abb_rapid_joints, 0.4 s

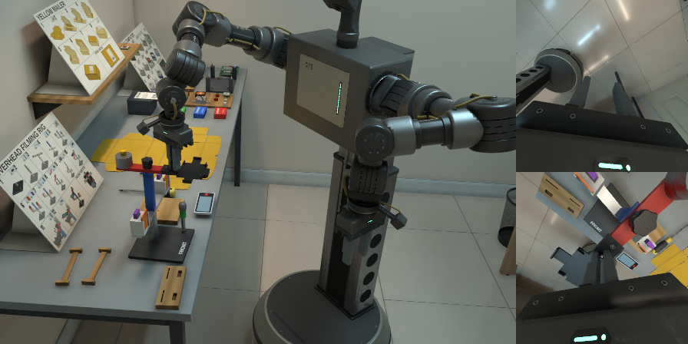R joints 113 2 -118 73 -70 30 -33, 595 -71 288, 0 0 -100, 23 -97 0, 8. L joints 131 64 -134 117 -77 13 -130, 420 461 257, 0 0 -100, 100 4 0, 42. Torso joints 772. Base. Camera 1160 1068 1002, -52 -69 -50, -81 58 4
T_ROB_R: MoveAbsJ [113.5,1.7,-118.2,73.0,-70.4,30.4,-32.8], vmax, fine, tool0;
T_ROB_R: g_MoveTo 8.0;
T_ROB_L: MoveAbsJ [131.4,63.9,-134.0,117.0,-77.1,12.7,-129.9], vmax, fine, tool0;
T_ROB_L: g_MoveTo 41.8;
Set_torso [772.0];
Set_base [0.0,0.0,0.0];

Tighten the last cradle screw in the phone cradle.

T_ROB_R: MoveAbsJ [112.9,1.7,-116.8,72.7,-71.8,29.6,23.8], vmax, fine, tool0;
T_ROB_R: g_MoveTo 0.0;
T_ROB_L: MoveAbsJ [131.4,63.9,-134.0,117.0,-77.1,12.6,-129.9], vmax, fine, tool0;
